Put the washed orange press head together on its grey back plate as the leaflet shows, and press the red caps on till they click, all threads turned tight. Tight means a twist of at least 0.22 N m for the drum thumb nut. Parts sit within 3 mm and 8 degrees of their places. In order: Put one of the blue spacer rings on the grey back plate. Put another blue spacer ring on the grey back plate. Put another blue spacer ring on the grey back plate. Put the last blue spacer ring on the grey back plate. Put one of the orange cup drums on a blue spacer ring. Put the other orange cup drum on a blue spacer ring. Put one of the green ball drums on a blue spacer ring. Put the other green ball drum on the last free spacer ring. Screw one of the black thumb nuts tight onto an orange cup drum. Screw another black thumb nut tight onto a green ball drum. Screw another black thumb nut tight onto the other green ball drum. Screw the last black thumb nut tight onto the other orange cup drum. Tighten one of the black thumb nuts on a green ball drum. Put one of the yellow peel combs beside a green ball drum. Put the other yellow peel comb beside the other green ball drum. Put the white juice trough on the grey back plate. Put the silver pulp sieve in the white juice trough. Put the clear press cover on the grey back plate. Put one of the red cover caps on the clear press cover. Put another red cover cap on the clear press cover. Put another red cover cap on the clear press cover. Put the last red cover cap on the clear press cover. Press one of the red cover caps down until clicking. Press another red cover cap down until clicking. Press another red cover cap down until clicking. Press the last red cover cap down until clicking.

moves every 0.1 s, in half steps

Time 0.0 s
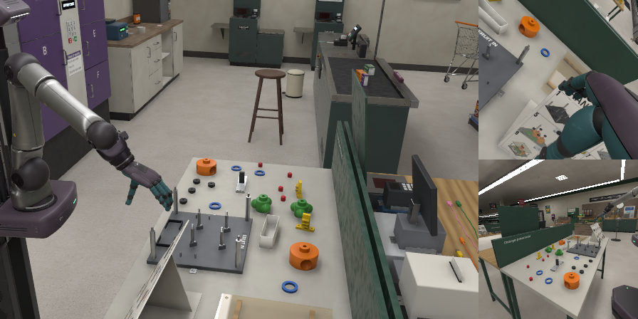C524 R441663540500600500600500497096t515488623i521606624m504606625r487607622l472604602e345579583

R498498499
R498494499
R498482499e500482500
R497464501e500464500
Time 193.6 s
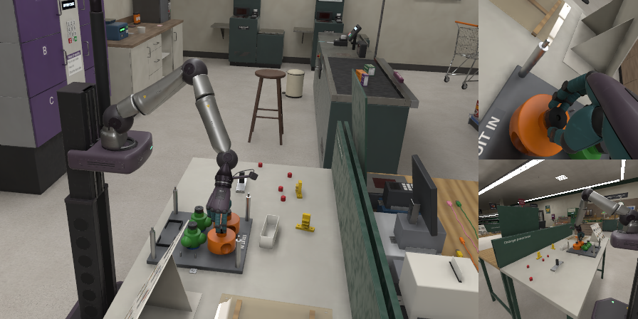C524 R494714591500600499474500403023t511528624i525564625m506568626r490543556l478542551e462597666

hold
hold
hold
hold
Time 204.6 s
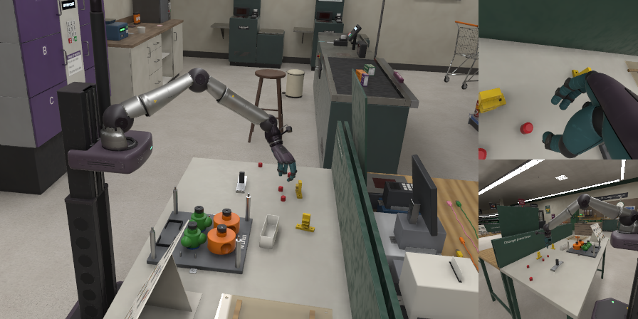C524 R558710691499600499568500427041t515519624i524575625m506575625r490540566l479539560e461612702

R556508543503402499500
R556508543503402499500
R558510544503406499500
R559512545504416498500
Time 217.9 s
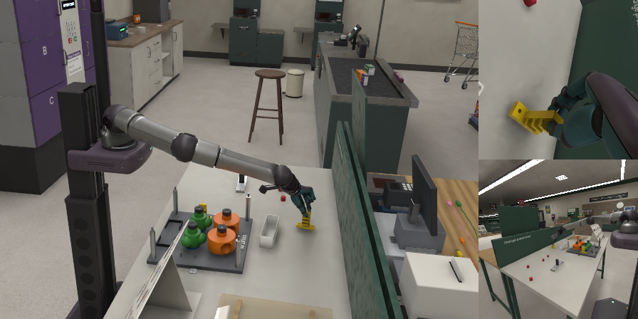C524 R573720633544588484533500594008t515535624i523557626m507558625r490540562l479539555e459650615

R453442453500526500500r500500497l500500498
R436446435500546500500r500500497l500500498
R422452423500564500500
R413458418500578500500
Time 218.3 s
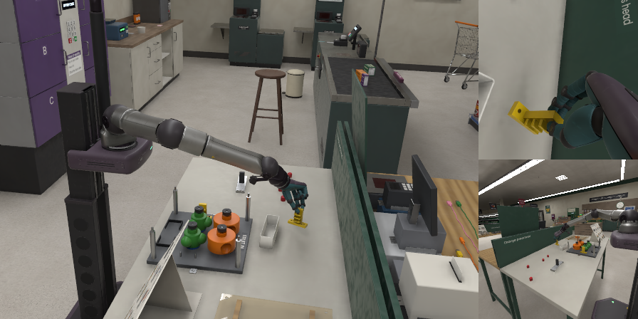C524 R562711622538588473558500582007t515534624i523557626m507558625r491540559l479540553e449633604

R412466417500584500500r500501498l500501498
R413470418500584500500
R418472421500580500500
R418468421500580500500r499501499l500501499
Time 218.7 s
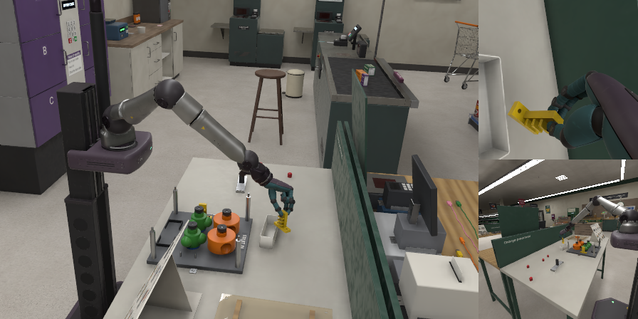C524 R547707608521589458589501546007t515534624i523556626m507558625r491541557l479541551e446603615

R417466423500580500500
R412462424500584500500
R406460427498586499500r500502499l500501500
R398460432497590501500
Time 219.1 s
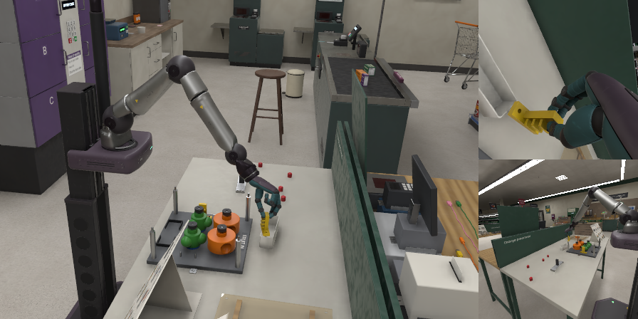C524 R530702594499589454600500499007t515534624i523556626m507558625r490542556l478542551e452589644

R394460439497590501500
R390462446497590501500
R386464453497590501500
R382466460497590501500
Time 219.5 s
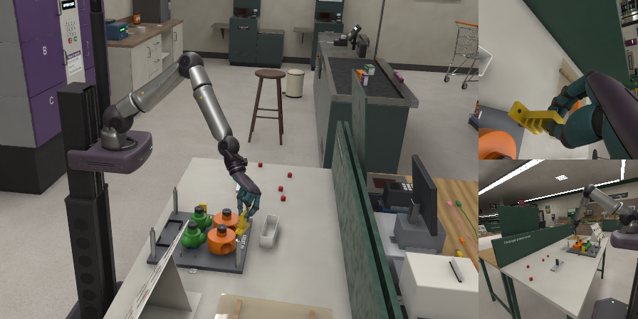C524 R510695585476589461586500448007t515534624i523556626m507558625r490543556l478542551e458591671

R381466466499590502500e525560602
R378472472499590502500e523560576
R375480472498590503500e526562552
R373500473500590504500
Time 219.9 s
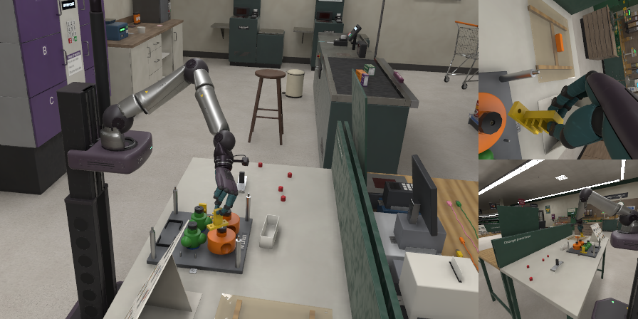C524 R488690580460589478548499412007t515534624i523556626m507558625r490543556l478542551e461599684

R374520474500590504500
R387550477501584503500
R405578480501578503500
R434594487501558503500
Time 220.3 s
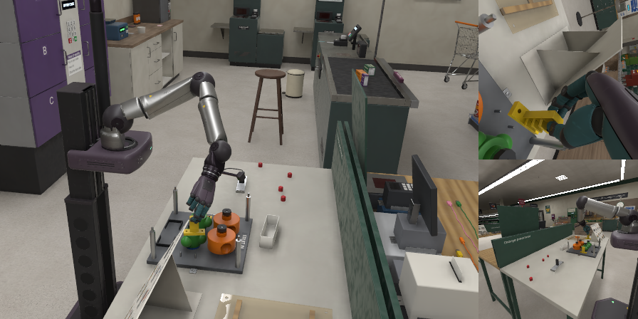C524 R470699577454589499501500400007t515534624i523556626m507558625r490543556l478542551e468612683

R458594492501538503500
R479580497501518503500
R489562499502508501500
R496538500
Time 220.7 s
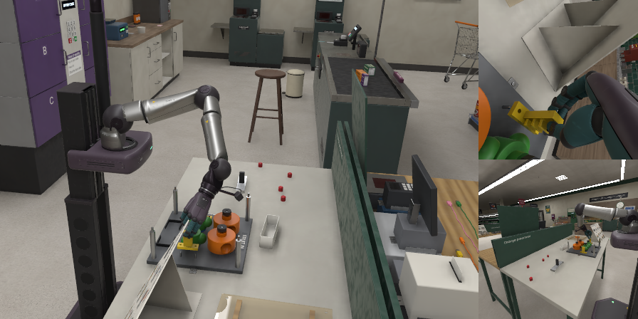C524 R466712576453588506488500401007t515534624i523556626m507558625r490543556l478542551e472623678

hold
hold
R498500499
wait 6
R499502497497504498500
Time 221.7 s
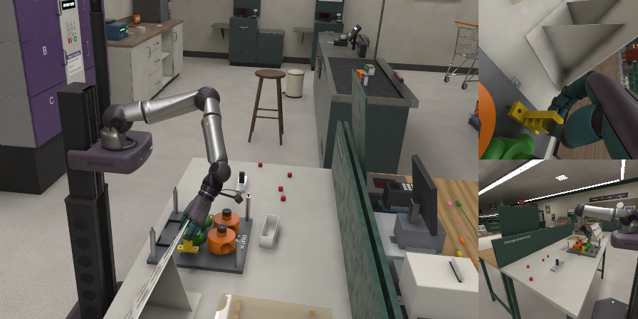C524 R466713576453588506488500401007t515534624i523556626m507558625r490543556l478542551e473624677

R498504496494506499500
R498506496494508499500
R497504498494506499500
R497502498496504500500
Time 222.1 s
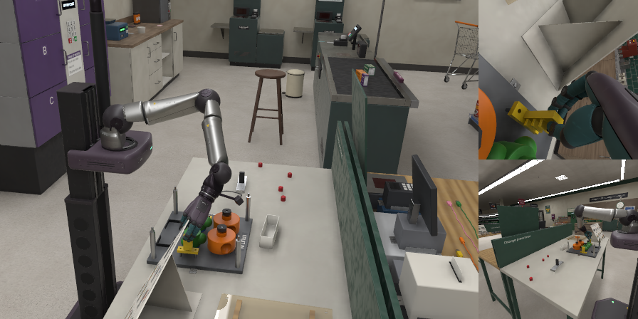C524 R466714576454589505485497401007t515534624i523556626m507558625r490543556l478542551e473627678

hold
R498500499
hold
hold
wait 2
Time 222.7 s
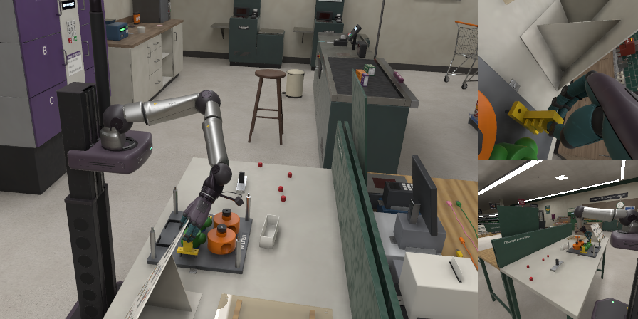C524 R466715576454589504484496401007t515534624i523556626m507558625r490543556l478542551e474628678

R497502501
R497506501
R497512501
R498516499t503519493i499488496m498490495
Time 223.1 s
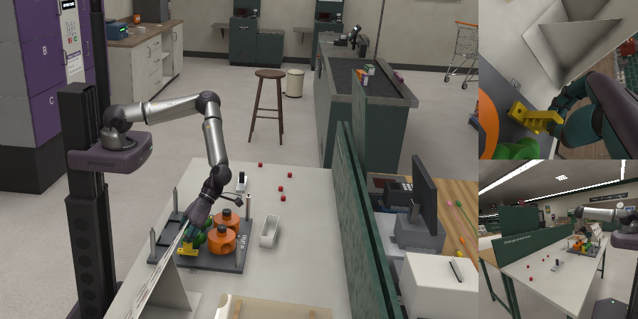C524 R466716576454589504484496401007t515534624i523556626m507558625r490543556l478542551e474629678

R498518499
R498518499
R498516499
R498512499t503520493i497490496m500491496
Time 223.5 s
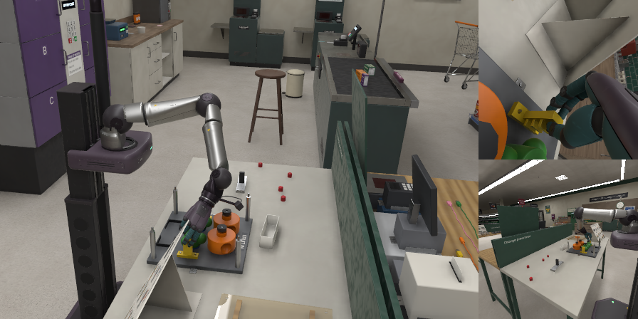C524 R466719576454589504484496401007t515534624i525556626m505557625r490543556l478542551e474631678

R498508499
R497504501
R497502501
hold
hold
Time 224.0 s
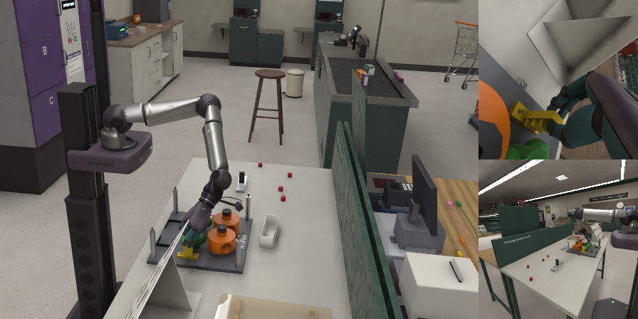C524 R466720576454589504484496401008t515534624i524556626m505558625r490543556l478542551e474631677

Rt502510497i498494498m500495498
R498500499t501500500i500499500m500499500
Rt500498500i500502500m500502500
R497498501t500496500i500504500m500504500
R497488501t500494500i501512500m500507500r500499502l500499501
R497474501t501494500i500509499m500506500r500497503l501497503
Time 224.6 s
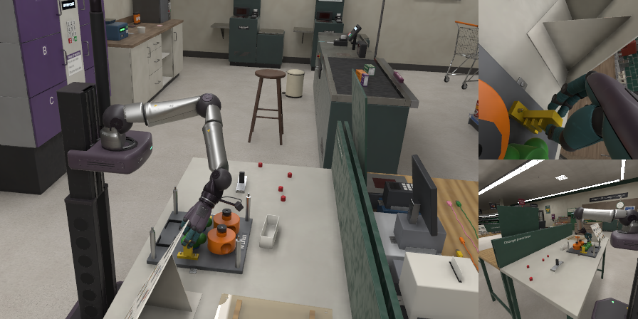C524 R466719576454589504484496401020t514528624i525564626m505563625r490542557l478542551e474631678

R498458499t501498500i499505499m501504500r500498506l500498504
R498448499i499500500r500499504l501499506
R498444499i499499500l501499505e493474512
R498448499t500501500r500500502e493476512
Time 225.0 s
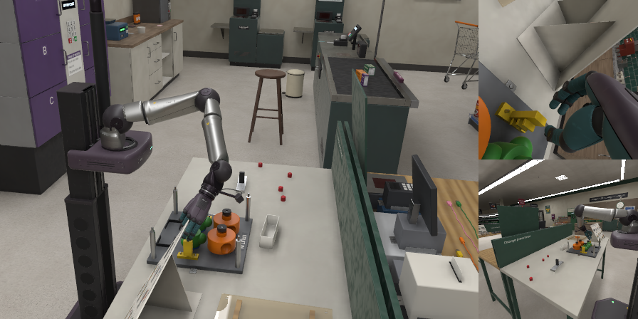C524 R466711576454589504484496401023t515528624i524566625m506566625r490541562l479539558e473626679

R498464499r500500502l500500502e495484509
Rr500500502
Rr500500502l500500501
Rr500500502
Rr500500502
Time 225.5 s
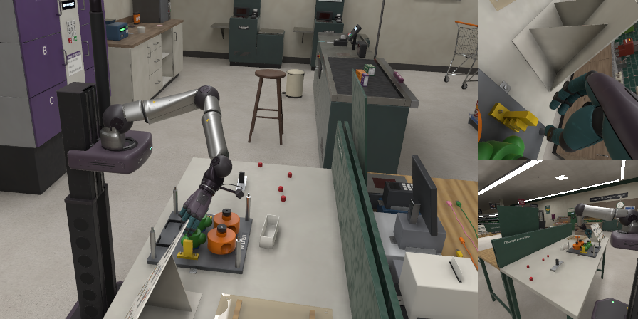C524 R466707576454589504484496401022t515528624i524566625m506566625r490540565l479539559e472624680

hold
R501492503t500488500i500512500m500512500
R511482509t500476500i500524500m500523500
R530478520499490497500t500477500i500522500m500522500
R554486535500476493500
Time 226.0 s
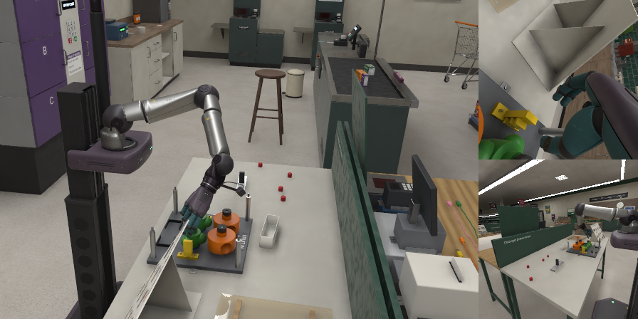C524 R467706576454589504484496401054t515513625i524582626m506582626r490540566l479539559e472623681

R573498549501460487500
R588508560501446482500
R595512564503436479500
R597514565506430478500
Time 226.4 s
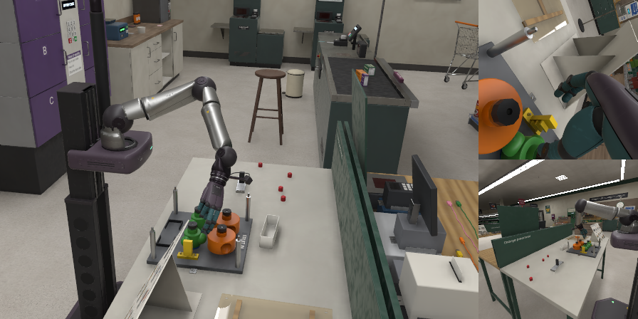C524 R482706585463592492513496401072t515503624i524590625m507590625r490540566l479539559e468616690

R597516565510428478500
R596518562512428479500
R596518562514428480500
R594518561515430481500
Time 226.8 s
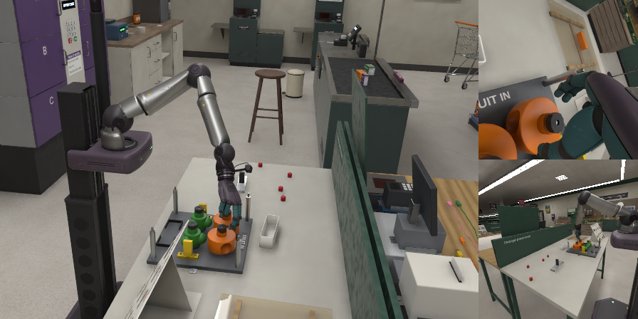C524 R500709596479597485552498415072t515503624i524590625m507590625r490540566l479539559e463603686

R597518560517430482500
R598520558518430485500
R601520558520428486500
R601520558521428487500
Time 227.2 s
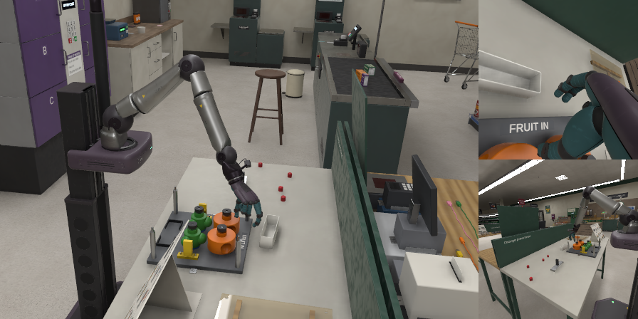C524 R517714607492599489582500443072t515503624i524590625m506590625r490540566l479539559e458592663

R598518554522434490500
R594518549518444492500
R577524539515460495500
R555532529509476496500
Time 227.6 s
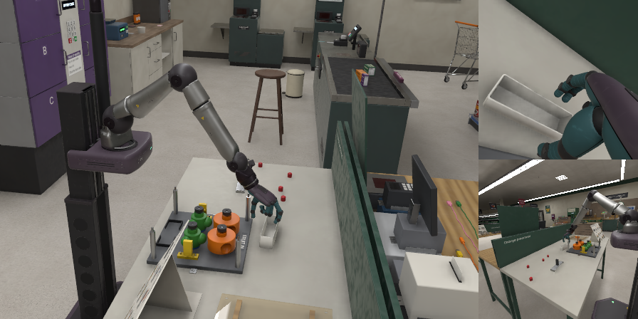C524 R534717616499600498597500475072t515503624i524590625m506590625r490540566l479539559e455595636

R530532517
hold
hold
hold
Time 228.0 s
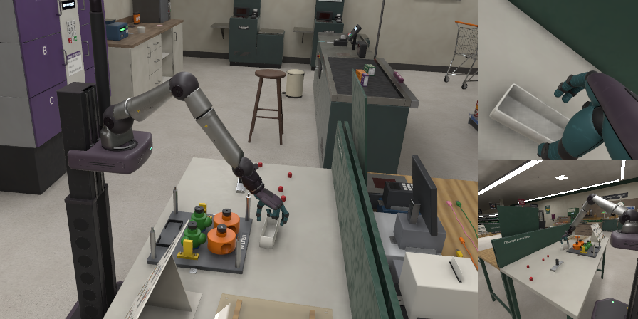C524 R538721618500600500598500479072t515503624i524590625m506590625r490540566l479539559e456600632

hold
hold
R498514499t500505500i500495500m500495500
R498528499
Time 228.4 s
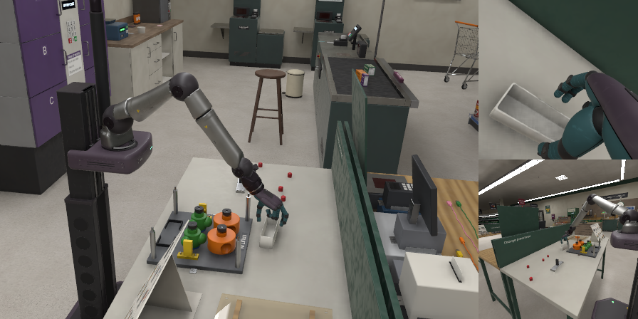C524 R538723618500600500598500479067t515505624i524587625m506588625r490540566l479539559e456601632

R498538499t500505500i500495500m500495500
R500534500t500505500i500495500m500495500
R497522501i500495500m500495500
R497512501t500504500i500495500m500495500
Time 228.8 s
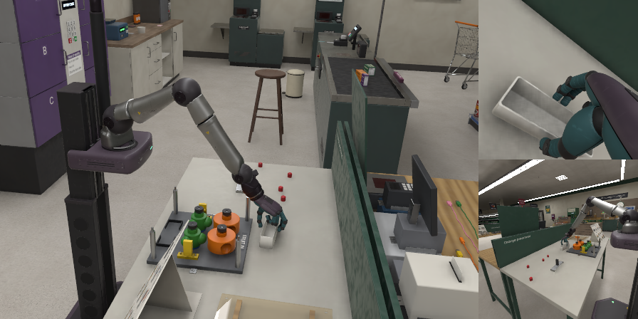C524 R538728618500600500598500479055t515511624i524581625m506581625r490540566l479539559e458605631

Rt500504500i500495500m500495500
Rt500504500i500495500m500495500
Rt500504500i500495500m500495500
Rt500504500i500495500m500495500
Rt500503500i500499500m500499500
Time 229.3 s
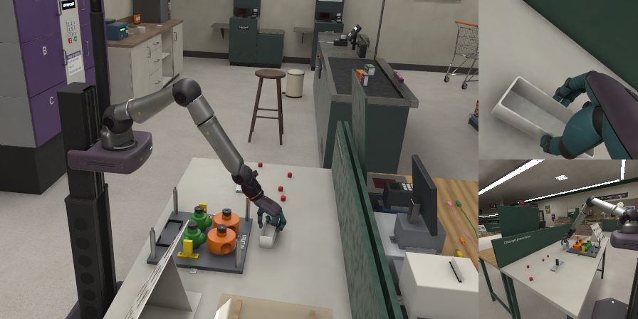C524 R538728618500600500598500479047t515513625i524575626m506575626r490540566l479539559e459606631

Rt500511499i500497500m500497499r500500498l500501498
Rt501518498i499494499m500494498r500500497l501500497
Rt501518497i499492498m500492497l501500497
R498490499t501518497i499489498m499490497r500500497l501501497
R498474499t501518497r500500497l501500498
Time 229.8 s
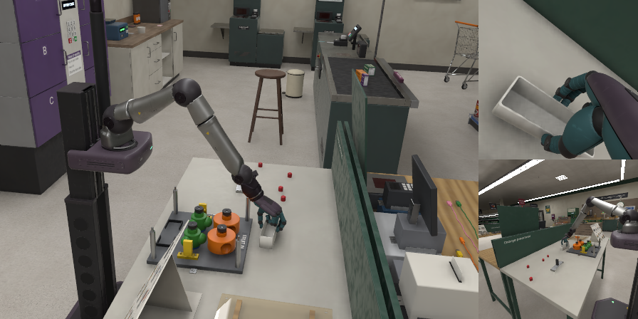C524 R538728618500600500598500479045t515516624i524575625m506576625r490540563l479539556e459605631

R497450501l500500498
R496426502r500500497l500500498
R492404502
R486384504r500501497l500501498
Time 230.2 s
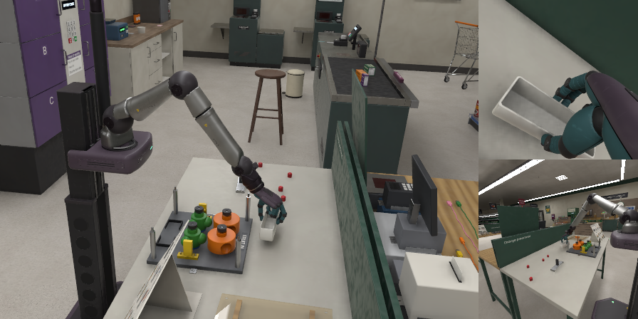C524 R538718618500600500598500479045t515515625i524575625m506575625r490540559l479540553e455598633

R473372507500498500500
R460370514
R437380522500496500500m500491498r499501499l500501499
R415400527
